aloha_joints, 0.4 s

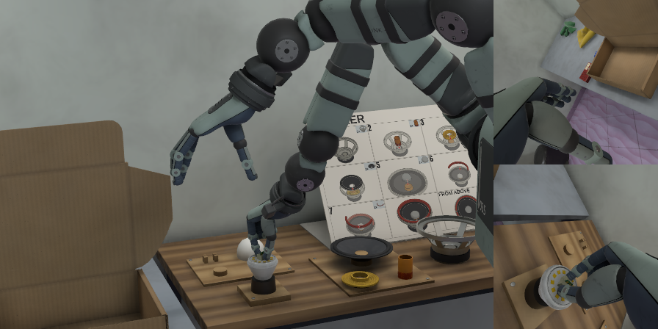R joints 140 -7 3 124 27 8 53, 471 -278 87, 2 -2 -100, 68 -74 3, 3, tips 14 28 105, 14 50 106, 5 38 52, -9 37 47. L joints 153 11 52 94 56 -23 -8, 525 68 337, 0 0 -100, -100 0 0, 81, tips 13 10 103, 18 -89 104, 3 -89 105, -11 -90 102. Torso joints 668. Base. Camera 438 1157 645, 4 -96 -26, -100 -3 -3
[2.664, 0.194, 0.916, 1.646, 0.980, -0.396, -0.146, 1.00, 0.013, 0.010, 0.103, 0.018, -0.089, 0.104, 0.003, -0.089, 0.105, -0.011, -0.090, 0.102, 2.447, -0.122, 0.051, 2.165, 0.477, 0.137, 0.927, 0.04, 0.014, 0.028, 0.105, 0.014, 0.050, 0.106, 0.005, 0.038, 0.052, -0.009, 0.037, 0.047, 0.668, 0.000, 0.000, 0.000]

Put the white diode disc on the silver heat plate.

[2.664, 0.193, 0.915, 1.645, 0.980, -0.397, -0.146, 1.00, 0.013, 0.010, 0.103, 0.018, -0.089, 0.104, 0.003, -0.089, 0.105, -0.011, -0.090, 0.102, 2.447, -0.122, 0.051, 2.167, 0.474, 0.140, 0.921, 0.08, 0.013, 0.025, 0.105, 0.014, 0.052, 0.106, 0.005, 0.038, 0.052, -0.009, 0.037, 0.047, 0.668, 0.000, 0.000, 0.000]
